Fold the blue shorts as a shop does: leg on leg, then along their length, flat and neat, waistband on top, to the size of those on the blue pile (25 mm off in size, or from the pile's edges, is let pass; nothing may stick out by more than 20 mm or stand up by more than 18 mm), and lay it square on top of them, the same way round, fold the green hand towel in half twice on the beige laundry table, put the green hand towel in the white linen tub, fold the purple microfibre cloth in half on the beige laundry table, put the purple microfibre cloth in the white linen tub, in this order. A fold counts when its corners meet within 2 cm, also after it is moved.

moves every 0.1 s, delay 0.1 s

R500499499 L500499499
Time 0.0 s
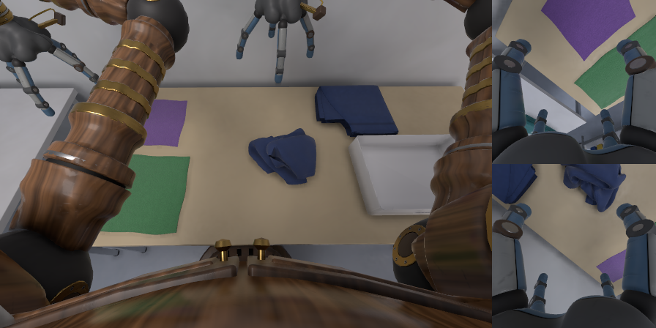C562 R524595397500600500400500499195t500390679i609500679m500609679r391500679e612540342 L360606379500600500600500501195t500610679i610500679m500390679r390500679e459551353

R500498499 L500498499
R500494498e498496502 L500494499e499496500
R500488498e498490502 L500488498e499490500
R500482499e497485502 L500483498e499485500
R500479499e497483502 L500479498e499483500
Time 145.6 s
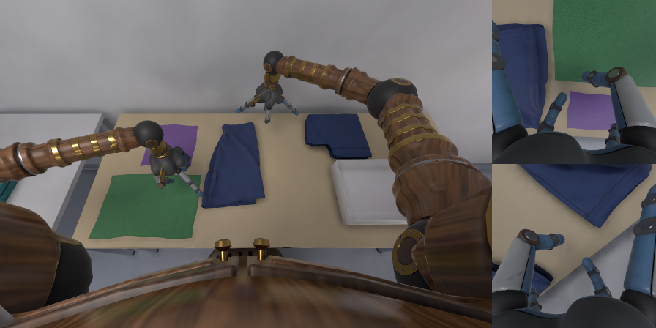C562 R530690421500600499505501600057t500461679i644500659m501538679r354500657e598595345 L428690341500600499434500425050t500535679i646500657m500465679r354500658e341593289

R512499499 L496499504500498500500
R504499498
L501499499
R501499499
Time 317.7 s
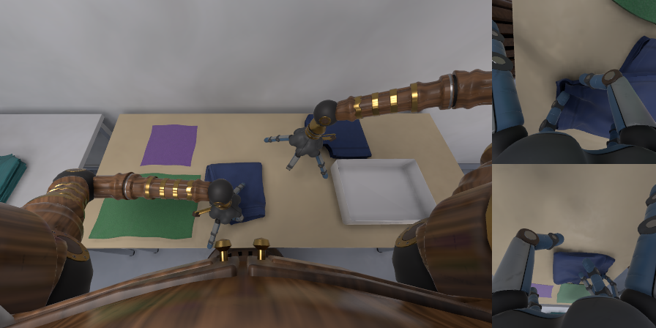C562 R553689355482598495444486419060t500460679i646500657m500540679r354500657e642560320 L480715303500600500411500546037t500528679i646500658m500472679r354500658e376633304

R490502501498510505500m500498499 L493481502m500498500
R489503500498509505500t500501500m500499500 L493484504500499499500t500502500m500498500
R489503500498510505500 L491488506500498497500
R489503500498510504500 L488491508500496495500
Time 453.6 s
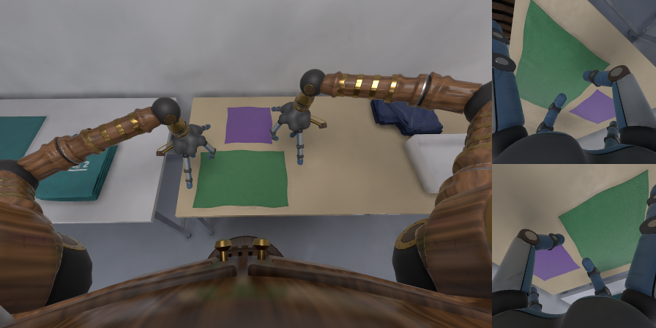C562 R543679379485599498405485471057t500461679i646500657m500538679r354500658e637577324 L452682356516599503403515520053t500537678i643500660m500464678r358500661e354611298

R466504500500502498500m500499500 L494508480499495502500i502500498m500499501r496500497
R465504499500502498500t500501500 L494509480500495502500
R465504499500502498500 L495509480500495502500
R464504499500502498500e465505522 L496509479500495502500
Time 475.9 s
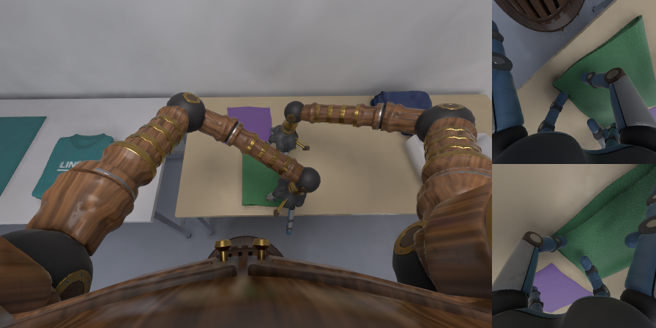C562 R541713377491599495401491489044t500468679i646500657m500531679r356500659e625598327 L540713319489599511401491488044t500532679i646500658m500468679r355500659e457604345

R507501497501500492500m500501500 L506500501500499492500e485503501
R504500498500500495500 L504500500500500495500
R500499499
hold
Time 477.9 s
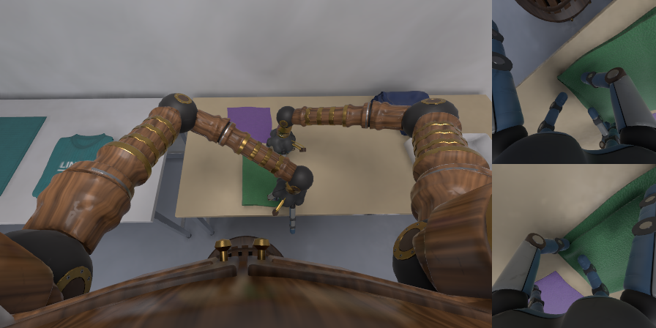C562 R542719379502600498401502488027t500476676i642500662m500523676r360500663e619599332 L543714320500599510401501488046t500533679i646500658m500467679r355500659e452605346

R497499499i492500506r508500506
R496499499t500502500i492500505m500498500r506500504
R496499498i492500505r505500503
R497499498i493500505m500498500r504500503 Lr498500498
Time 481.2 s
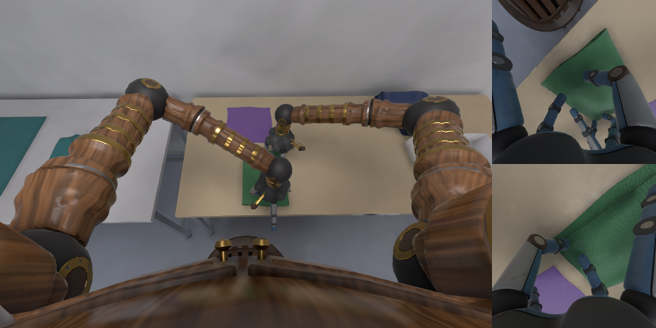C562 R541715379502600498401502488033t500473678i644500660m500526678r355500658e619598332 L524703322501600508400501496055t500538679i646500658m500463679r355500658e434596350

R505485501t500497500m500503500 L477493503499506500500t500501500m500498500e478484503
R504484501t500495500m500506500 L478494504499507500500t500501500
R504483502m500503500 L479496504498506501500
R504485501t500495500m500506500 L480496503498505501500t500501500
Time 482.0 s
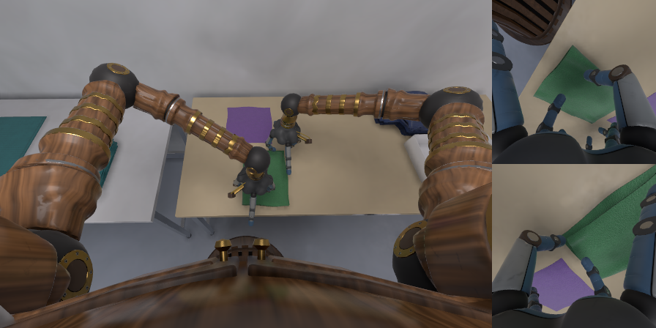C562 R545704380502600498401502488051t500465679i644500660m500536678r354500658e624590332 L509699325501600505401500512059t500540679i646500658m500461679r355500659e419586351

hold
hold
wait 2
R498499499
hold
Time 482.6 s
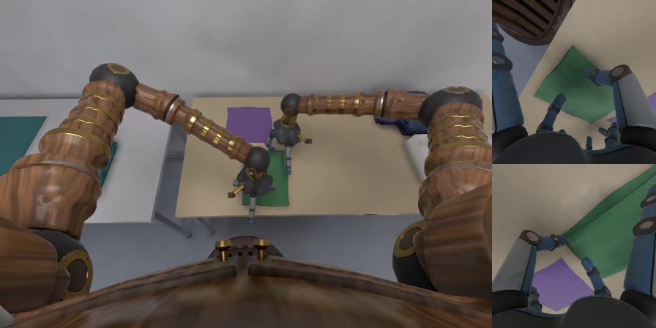C562 R545704380502600498401502488052t500465679i644500660m500536678r354500658e624590332 L509699325501600505401500512059t500540679i646500658m500461679r355500659e418586351

hold
hold
R501498501500495500500t500499500 L496499500500505500500
R504497502500491500500 L492498502500510500500
R504496502500489500500 L490498503499512500500
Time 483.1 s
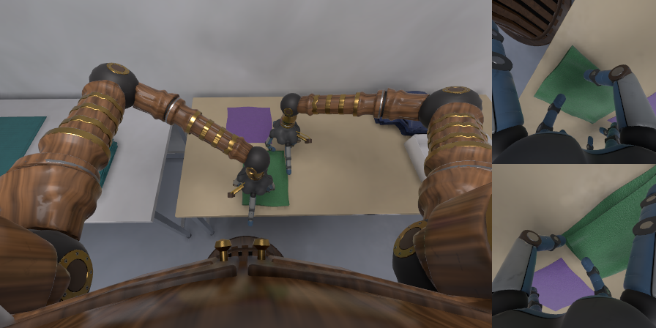C562 R545704380502600498401502485052t500464679i644500660m500536678r354500658e624590332 L508699325501600505401500515059t500540679i646500658m500461679r355500659e418586351

R504497501500489500500t500499500m500501500 L490498503499513500500e495485502
R504497501500488500500 L490498503500513500500
R504497501500487501500t500499500m500502500e500493502 L490498504500514500500
R503497501501487501500 L490498506499514501500
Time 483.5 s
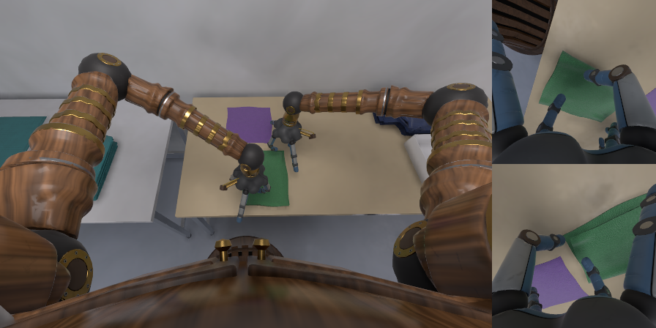C562 R547703381502600498405501468054t500463679i644500660m500537678r354500658e625588332 L504699327501600504406500534059t500540679i646500658m500461679r355500659e416580352

R503497501501487500500t500498500 L490499507499514501500t500501500m500499500
R502498500500486500500 L491499507499515500500
R502498500500486500500m500501500 L491499507500516500500
R501498500500486500500 L491499508500516500500
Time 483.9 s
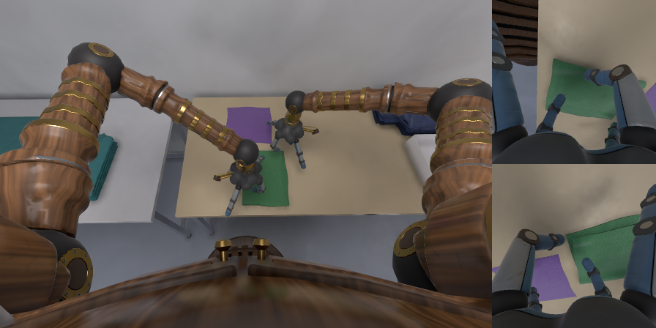C562 R549703382501600499414501449057t500461679i644500660m500538678r354500658e625585332 L500699330501600502416500555061t500540679i646500658m500460679r355500659e414574352

R501498500500485501500t500499500m500502500 L492499508499516501500e502485502
R501498500500485501500 L493499509499517501500e504484502
R501499499500485500500t500499500 L495499510499517500500e503487501
R500499499500485500500 L495499511500517500500e503487502
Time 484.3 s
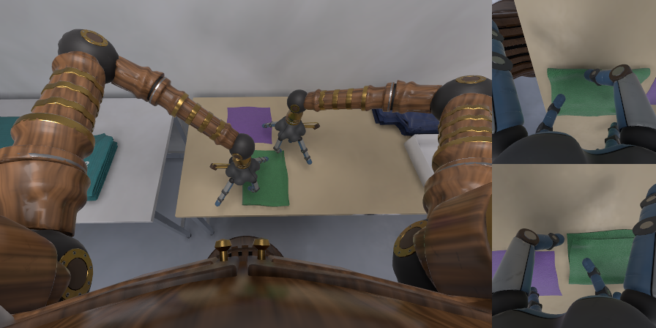C562 R550703383501600499428500431059t500460679i644500660m500540678r354500658e626583332 L497699334501600501433500574061t500541679i646500658m500460679r355500659e414568353

R499500499500486501500e498498503 L496500510499517500500
R499500498500487501500 L498499511499517500500
R499500498501487502500 L499498512500517500500
R497506496500487502500 L498501510500517499500e495503499
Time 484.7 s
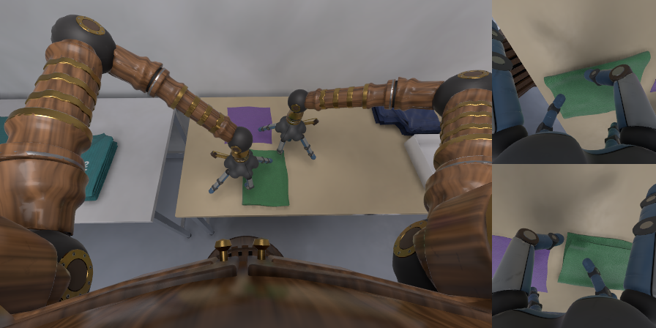C562 R550702383500600499445499416060t500460679i644500660m500540679r354500658e626581333 L496698340501600499455501589061t500541679i646500658m500460679r355500659e416562354

R497508496500487502500 L499500512500517498500e488510497
R496510495499488502500 L499501513499517498500e492507498
R496511495499489502500e497505500 L500500514499517499500e498501500
R496512495500489502500 L500501515500516499500e501501500
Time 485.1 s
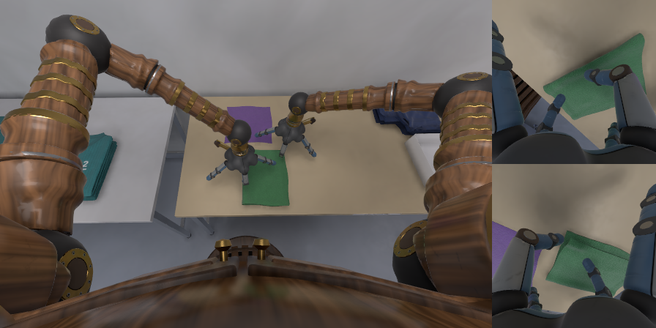C562 R549705381497600498463497407060t500460679i644500660m500540679r354500658e626582332 L496697345502600498481503598061t500541679i646500658m500460679r355500659e414562353

R496510495500491502500 L501502515500516498500e504498501
R498506496500495501500e499508499 L501503516500516498500e504500501
R499501498e498504500 L502502518500515498500e501504500
L502501520499514498500e498512499
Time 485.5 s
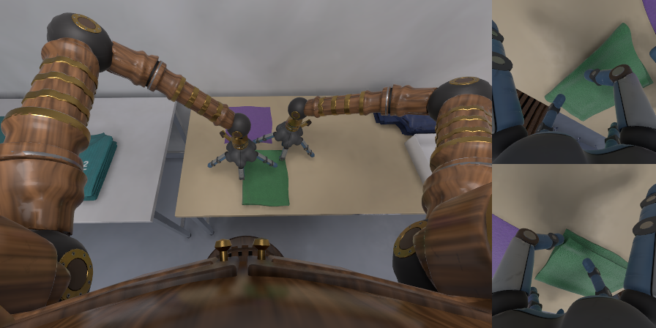C562 R547710380495600497476496403060t500460679i644500660m500540679r354500658e625585332 L497699352503600496506503600061t500541679i646500658m500460679r355500659e415561353

L501504521499513499500e492521497
L502507524500508499500
L504510528
L506512532501500500500
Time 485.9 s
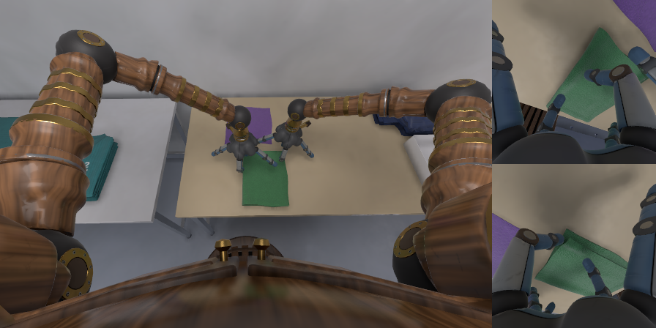C562 R547712380495600497476496403060t500460679i644500660m500540679r354500658e625586332 L499703362504600494524505597061t500541679i646500658m500460679r355500659e414569353

L507514535
L507515535e519519502
L506514532
L504508519
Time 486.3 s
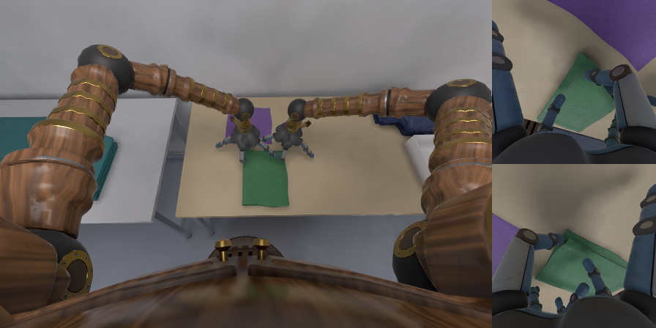C562 R547711380495600497475496403060t500460679i644500660m500540679r354500658e625585332 L502709378504600494524505597061t500541679i646500658m500460679r355500659e420577353

hold
hold
hold
R498502499500500501500t500499500m500501500 L498502500t500501500m500499500
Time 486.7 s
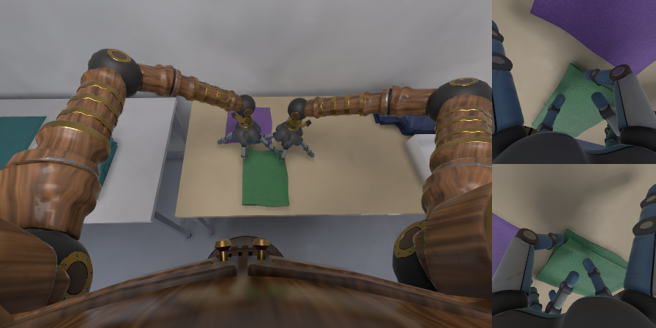C562 R547710380495600497475496403060t500460679i644500660m500540679r354500658e625585332 L503710383504600494524505597061t500541679i646500658m500460679r355500659e422579353

R497506499t500498500m500502500 L497505502500500499500m500498500
R496508499500500501500 L496507501t500501500
R495508498500500501500 L496508500500500498500t500501500
R496508498500500501500t500499500 L497509500499500498500t500501500
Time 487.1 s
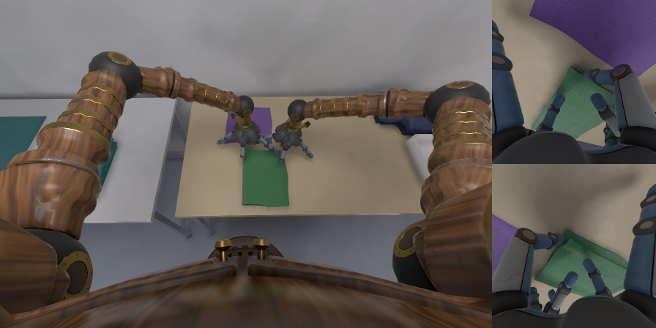C562 R546713380493600497476495403063t500458679i644500660m500542679r354500658e624587332 L502713384505600494524504597064t500541679i646500658m500458679r355500659e421581353

R497508498501500502500 L497509500
R499509499 L498508499500500499500
R500509499 L499508498e504508499
R499507498 L499508499e505506499
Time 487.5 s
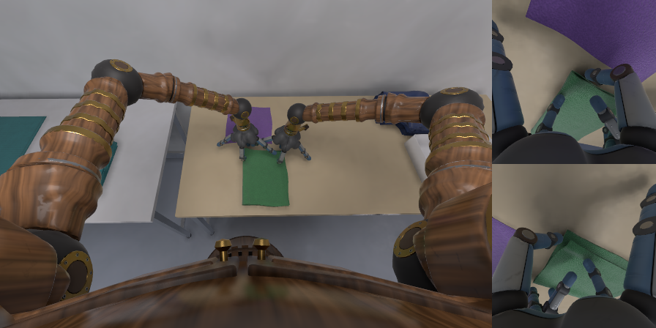C562 R546717380491600498476495403065t500457679i644500660m500542679r354500658e624591331 L502717384507599493525505597065t500542679i646500658m500458679r355500659e420585352

R499506498t500502500i502500498m500498500 L499507499t500498500m500501500r499500499
R499504498500500500500m500497499 L499504498t500496499i499500500m500505499
R498501497t500507498i499500500m500490497r504500503 L498501497t500493497i496500504m500511496r503500503
R498501497t500512496i496500503m500483494r507500506 L498501496t500489496i492500506m500517494r506500505
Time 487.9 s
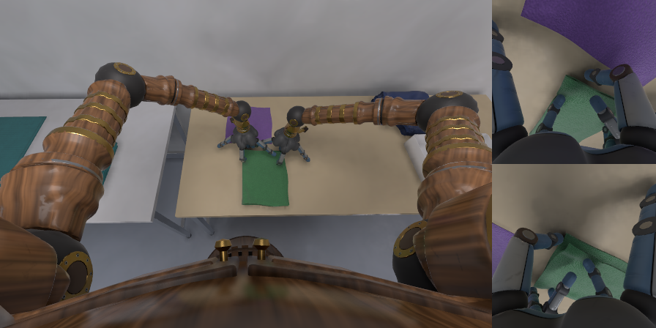C562 R545720379491600497476495403062t500459678i643500660m500540678r354500658e624593331 L502720384507599493525505597061t500540679i645500658m500460678r356500659e422586352

R499501497t500512495i493500505m500482493r508500506 L499501496i492500506r510500508
R499500497t500509496i494500504m500487495r508500506 L499500497t500502503i504500496m500496504r494500495
R499499496t500506499i497500502m500492498r508500506 L499499496t500505503i507500495m500494504r491500492
R498498496t500504500i499500501r508500505 L498498496t500497500i501500500m500503500r494500495
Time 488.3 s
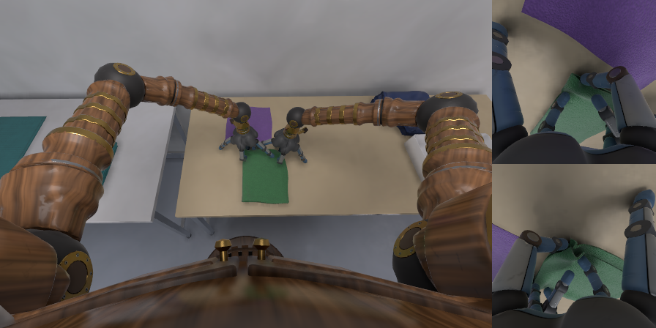C562 R545720378491600497476495403031t500472673i631500670m500523671r363500665e624593330 L501720383507599493525505597039t500532676i639500663m500473674r363500665e421586351

R498499496t500503500m500496500r508500505 L498500496t500489495i492500506m501514494r504500503
R498499496499500500500t500504499m500495499r508500505 L498500496499500500500t500488495i492500506m501514494r508500506
R499499496t500504499m500495499r508500505 L499500496t500492497i492500506m501511496r508500506
R499499496t500504499i499500500m500496499r509500505 L499499496t500496499i492500505r508500506
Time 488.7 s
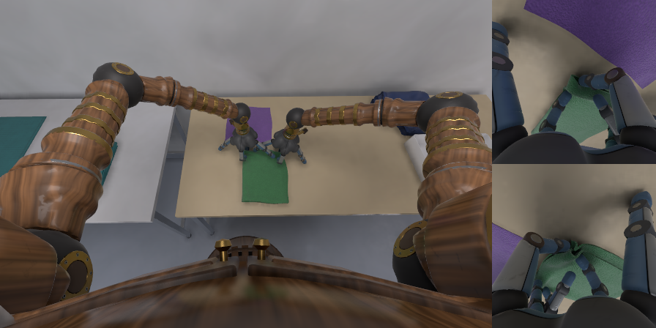C562 R545720377491600497476495403021t500477673i630500671m500517671r373500671e624593331 L501720381507599493525505597023t500524674i637500665m500481672r361500663e420586351

R499499496500500501500t500503500m500496499 L499499495t500497500i492500505m500504499r508500505
R498499496t500503500i499500500r505500502 L498499496499500500500t500497500i492500505m500503499r508500505
R498499496499500500500t500503500i495500503m500497500r504500501 L498499496t500496499i492500505m500503499r508500505
R499500496t500504500i493500504m500496500r503500501 Lt500496499i492500505m500504499r508500505
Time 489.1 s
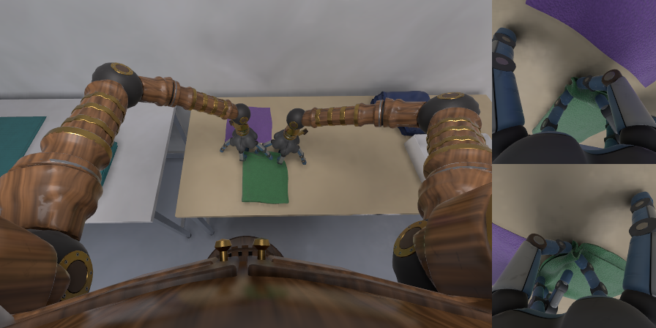C562 R544720376490599496476494403012t500481673i629500671m500513670r382500676e624593330 L501720380507599492525506597013t500520673i629500670m500487670r371500670e420586351

R499500497t500504499i493500504m500496499 L499500496499500500500t500496499i491500505r508500504
R498500497499500501500t500505499m500495498e497500502 L499500496i493500504m500504499
R498500496m500494498 L499500496t500496499i494499503m500505499r504500502
R498500496t500504499i495501503 L499500496499500499500t500496499r504500502
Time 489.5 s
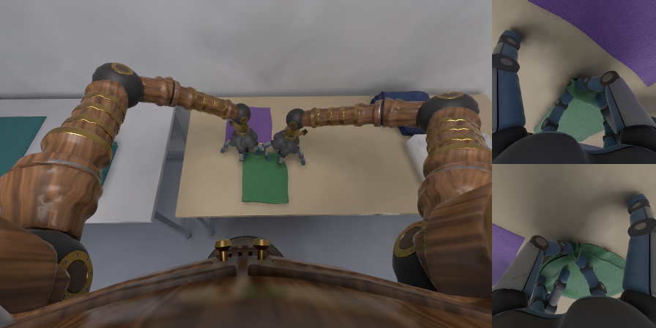C562 R544720375490599495476493403007t500484673i625499673m500511671r384500677e624593330 L500720379506599491525507597008t500517673i624501673m500489670r381500675e420586351

R499500496499500500500t500504499 L499500495t500496499m500505498
R499500495t500505498m500493497 L499500495498500499500t500495499i494499503m500506498
R498500496499500501500i497501501 L498500496t500495498
R499500496t500505498 L498500496498499500500t500495498m500507497
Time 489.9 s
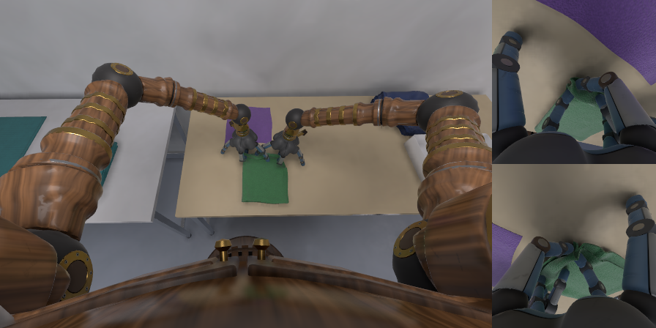C562 R544720373491599493477491403005t500485674i623499674m500511672r384500677e624592331 L500720378506599489525509596006t500516674i622501674m500490672r384500677e420586351

R499501496498500501500i497501501m500492496 L499501495t500494497i495498502
R499501496i495501502 L499501495498500499500i495499502m501507496
R498500496499501501500t500506497i494501503 Lt500494497
R498500496499501501500i494501503m500491495 L499500497m501508496
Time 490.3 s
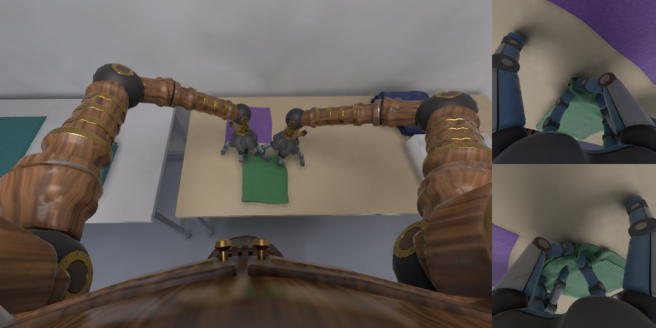C562 R544720372490599491477489403005t500486675i622499674m500510673r384500677e624593331 L500720377505599487525511596005t500515674i620501675m499491672r384500677e420587351

L499500497499499499500
Lt500494497
Rt500507497 Lt500493497
hold
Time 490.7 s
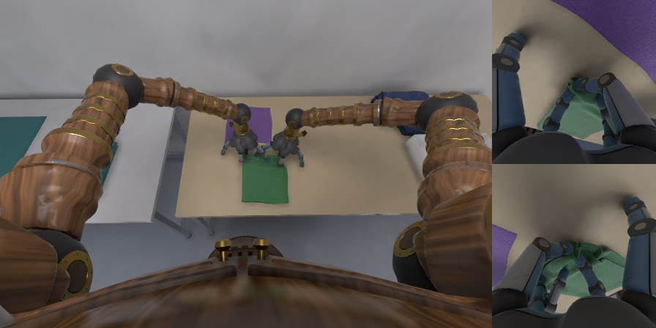C562 R543720372490599490477488403004t500486675i620499675m500510673r384500677e624593331 L500720376505599487525512596005t500515675i619502675m500491673r384500677e420587351

Lm500509495
Rm500490494 Lt500493496
R499497497501500502500t500507496 L499497497500499498500e496500499
R500492496502500503500 L499492495500499496500e490496499
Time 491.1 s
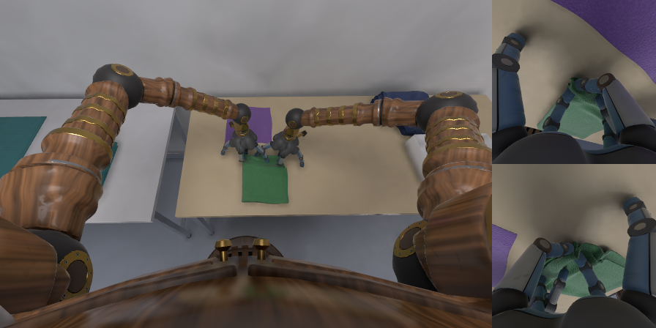C562 R543720372490599490477488403004t500486675i619499675m500510674r384500677e624593331 L500719376505599487525512596005t500515675i619502675m499491673r384500677e420587351

R500489495502501503500 L499489495500500496500t500492496
R499488494502501503500 L498488494501500496500
R499488493503500503500 L498488493501499496500
R499488492503500503500 L498488492501499496500m501510494
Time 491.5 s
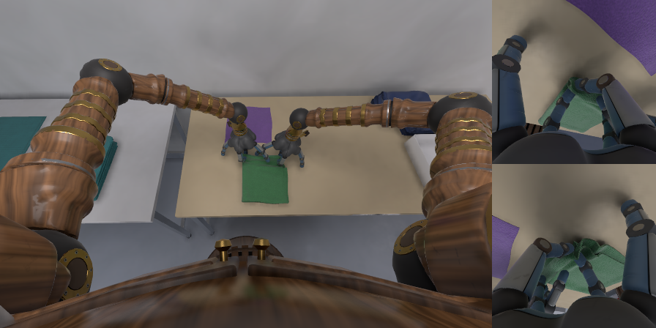C562 R543715370486599494477491403004t500486675i616500677m500510674r384500677e628591328 L499715374510599488525509596004t500514676i616501677m499491673r384500677e415583351

R500488491503501503500 L499488491502500496500
R499487490504501502500 L499488489503500496500
R500488488504500502500 L498488488503499496500e487489498
R499489487504500501500 L498489486503499497500e491490499
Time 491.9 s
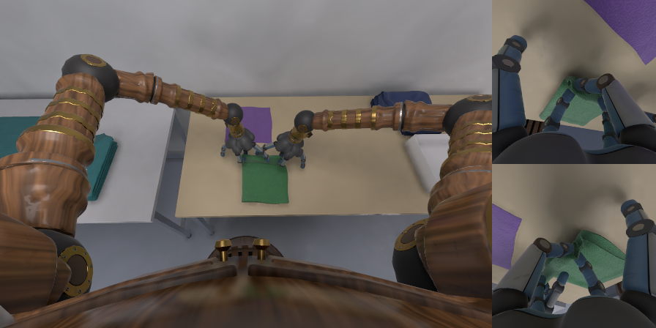C562 R543710366482598500476495403004t500486675i616500677m500510674r384500677e634589323 L499710370516598491525504597004t500515676i616501677m499491673r384500677e408580350

R499490486505501500500 L498490485504499498500
R499491485505501499500 L499491484504499498500
R499491484505501499500 L499490483504499499500
R498492483505501499500 L498491482505499499500
